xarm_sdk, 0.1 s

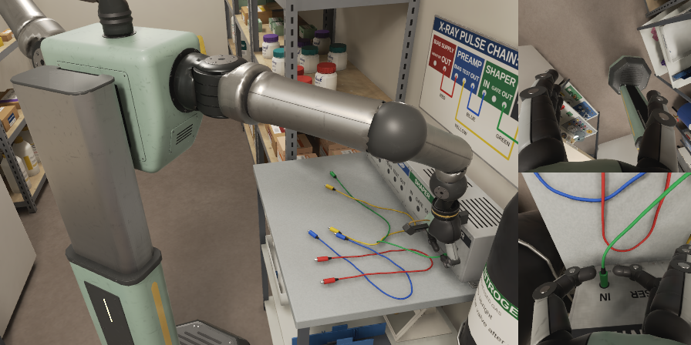R 297 -694 52, 11 -9 -99, 79 61 4, 22, tips 0 -21 129, 23 100 131, 0 19 131, -23 100 131. L 373 356 327, 0 0 -100, 0 -100 0, 126, tips 0 76 145, 23 -74 147, 0 -74 147, -23 -74 147. Camera -592 -688 819, 73 42 -54, 47 -88 -4
right.set_servo_cartesian([297.1, -694.0, 51.6, 177.9, 7.8, 127.2])
right.set_gripper_position(146)
right.move_thumb(0.0, -20.6, 128.9)
right.move_index(23.0, 100.4, 131.1)
right.move_middle(0.0, 18.8, 130.7)
right.move_ring(-23.0, 100.5, 131.1)
left.set_servo_cartesian([372.9, 356.1, 327.2, -180.0, 0.1, 0.0])
left.set_gripper_position(850)
left.move_thumb(0.0, 75.8, 144.9)
left.move_index(23.0, -74.1, 146.5)
left.move_middle(0.0, -74.1, 146.5)
left.move_ring(-23.0, -74.1, 146.5)

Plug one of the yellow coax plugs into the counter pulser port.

right.set_servo_cartesian([290.5, -681.3, 71.6, 177.9, 7.8, 128.0])
right.set_gripper_position(149)
right.move_thumb(0.0, -20.5, 129.0)
right.move_index(23.0, 102.6, 129.1)
right.move_middle(0.0, 19.3, 130.2)
right.move_ring(-23.0, 102.6, 129.1)
left.set_servo_cartesian([372.9, 356.0, 327.2, -180.1, 0.1, 0.0])
